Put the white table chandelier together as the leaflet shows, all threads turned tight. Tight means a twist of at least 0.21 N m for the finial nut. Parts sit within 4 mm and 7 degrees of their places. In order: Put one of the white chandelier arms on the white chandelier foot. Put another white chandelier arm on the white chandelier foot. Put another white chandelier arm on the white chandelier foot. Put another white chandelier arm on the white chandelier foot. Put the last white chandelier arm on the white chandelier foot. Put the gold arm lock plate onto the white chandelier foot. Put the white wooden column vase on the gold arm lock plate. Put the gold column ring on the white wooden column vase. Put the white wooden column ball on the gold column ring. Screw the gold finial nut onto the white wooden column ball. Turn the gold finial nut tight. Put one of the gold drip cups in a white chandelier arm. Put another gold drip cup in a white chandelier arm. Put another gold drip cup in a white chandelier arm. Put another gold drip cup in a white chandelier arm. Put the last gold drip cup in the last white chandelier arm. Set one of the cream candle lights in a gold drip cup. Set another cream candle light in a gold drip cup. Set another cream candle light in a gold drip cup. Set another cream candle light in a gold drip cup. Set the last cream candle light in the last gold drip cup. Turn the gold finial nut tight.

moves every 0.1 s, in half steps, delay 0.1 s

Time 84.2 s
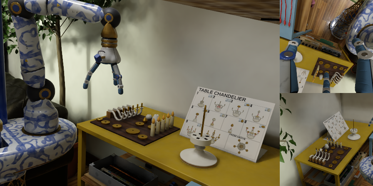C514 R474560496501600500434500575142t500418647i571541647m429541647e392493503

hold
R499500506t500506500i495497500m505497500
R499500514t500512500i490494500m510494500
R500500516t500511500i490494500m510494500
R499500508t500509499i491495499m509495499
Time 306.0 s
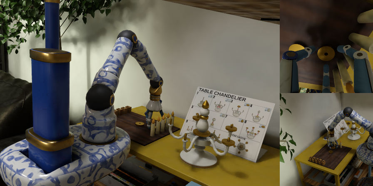C514 R529640608500600500557500418067t500459646i536520646m464521646e487520567

R502512499
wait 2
Rt500502500i498499500m502499500
Rt500504500i496498500m504498500
hold
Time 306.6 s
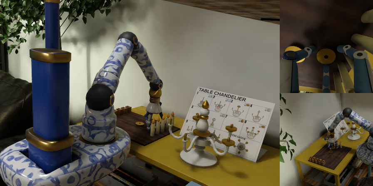C514 R529642608500600500557500418066t500460646i536520646m464520646e487521567

Rt500504500i496498500m504498500
Rt500504500i496498500m504498500
Rt500504500i496498500m504498500
Rt500504500i496498500m504498500
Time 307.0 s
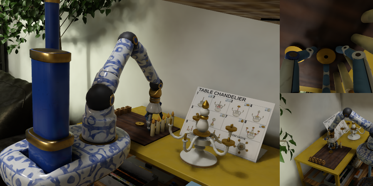C514 R529642608500600500557500418056t500465646i532518646m469518646e487521567

Rt500504500i496498500m504498500
Rt500504500i496498500m504498500
Rt500499500i496498500m501500500
Rt500502499i497498499m503498499
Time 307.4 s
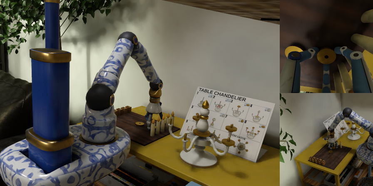C514 R529642608500600500557500418049t500468646i528516647m471516647e487521567

Rt500506498i492495497m509495497
Rt500511497i487493495m514492495
Rt500511497i487493495m514492495
R500496500
R500480500500502500500
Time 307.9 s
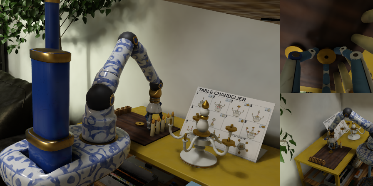C514 R529642608500600500557500418046t500469646i527515646m472516646e487521567

R500458500500504500500
R499428498500510500500
R500402500500518500500
R500390500500520500500
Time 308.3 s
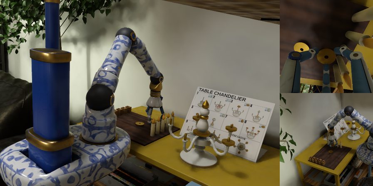C514 R529627608500600501550500414046t500470646i527515646m472516646e483514562

R503388495500522500500
R510392481498524501500
R519400466498526501500
R532418445498530501500
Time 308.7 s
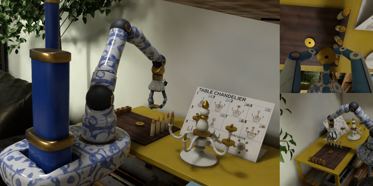C514 R531604604500600501534501406046t500470646i527515646m472516646e479505552

R543438423498530501500
R550462413500528500500
R552482406500528500500
R551494401497526500500
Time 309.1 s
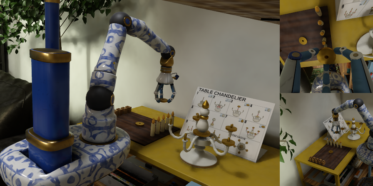C514 R542594586500600502513501401046t500470646i527515646m472516646e480500542

R546498398497526500500
R539498396498526501500
R532496394500526500500
R525498392499526498500
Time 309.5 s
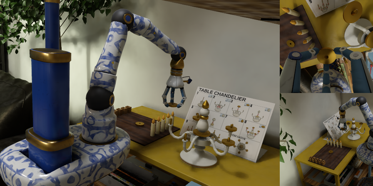C514 R551594563500600501493501400046t500470646i527515646m472516646e483497534

R518498390497526500500
R510498389498526501500
R501498391500528500500
R492498390500526500500
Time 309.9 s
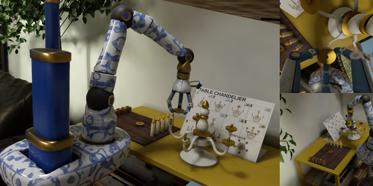C514 R554593539500600501473501404046t500470646i527515646m472516646e482494524

R487498389497526500500
R482498390497526500500
R479498393498524501500
R480500400498522501500
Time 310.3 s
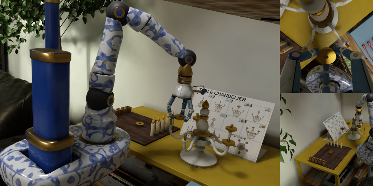C514 R550593515501600501455501411046t500470646i527515646m472516646e478492513

R484506415498520501500
R490518444498514501500
R496528473
R498520491497502500500
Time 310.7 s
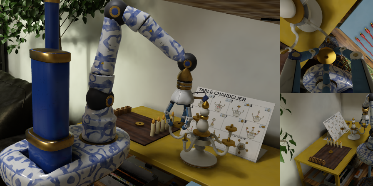C514 R548597502500600501446501416046t500470646i527515646m472516646e479492511

R500506497
hold
hold
R501500502
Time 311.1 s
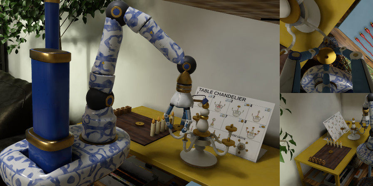C514 R548598501500600500446500416046t500470646i527515646m472516646e479492511

hold
R506500501
R516502500
R527504498
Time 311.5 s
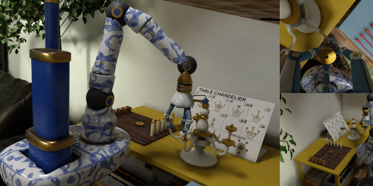C514 R550598501500600500446500416046t500470646i527515646m472516646e481492514

R537506498
R533510499
R518516500
R507516499
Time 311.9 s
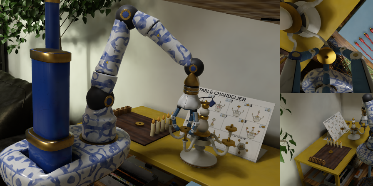C514 R556600501500600500446500416046t500470646i527515646m472516646e489495520

R502512499
R500508500
hold
hold
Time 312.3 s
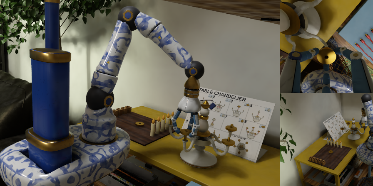C514 R556602501500600500446500416046t500470646i527516646m472516646e490496521

R500500500
hold
hold
hold
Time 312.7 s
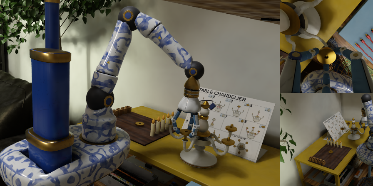C514 R556602501500600500446500416046t500470646i527516646m472516646e490496521

R500512500
R500522500
R500526500
R498524501t500507498i491494497m510494497
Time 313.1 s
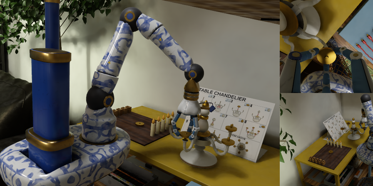C514 R556606501500600500446500416046t500470646i527516646m472516646e493497523

R500516500t500502499i497498499m503498499
Rt500499500i501500500m499500500
Rt500499500i501501500m499501500
Rt500498500i501501500m499501500
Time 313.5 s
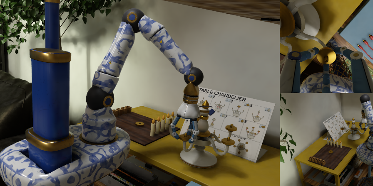C514 R556608501500600500446500416050t500468646i529516646m471517646e494497523

Rt500498500i502501500m498501500
Rt500494500i505503500m495503500
Rt500494500
Ri504502500
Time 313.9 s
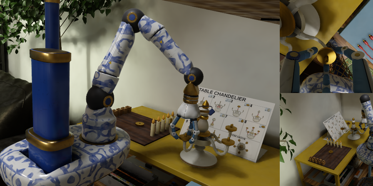C514 R556608501500600500446500416060t500463646i532519646m467519646e494497523

hold
R500496500t500499500
R500480500
R500460500
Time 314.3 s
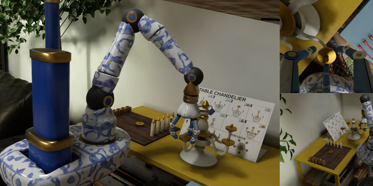C514 R556605501500600500446500416063t500460646i534520646m466520646e493497523

R500430503501494502500
R499412511501488502500t500498500i502501500m498501500
R498424533500480500500
R497450559500474500500
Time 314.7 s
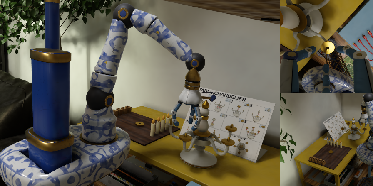C514 R556589506501600500456501410066t500459646i536520646m464520646e483493516

R497484585500470500500
R494508600500468500500
R492518607500468500500
R491522609501468502500
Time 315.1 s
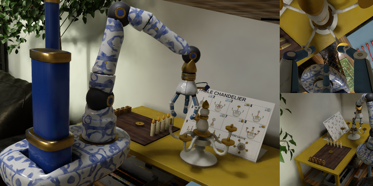C514 R554590525501600500475500403067t500459646i536520646m464521646e480493518

R487522607501468502500
R484522606500468500500
R478520606502468499500
R474522604503466500500e497510544
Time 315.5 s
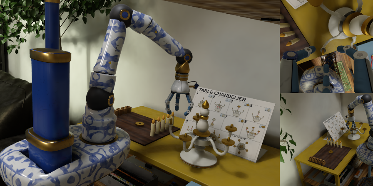C514 R550595548500600499499499400067t500459646i536520646m464521646e481495526

R470522602503466500500
R466522603502466499500
R460522600502466499500
R458522597501468502500
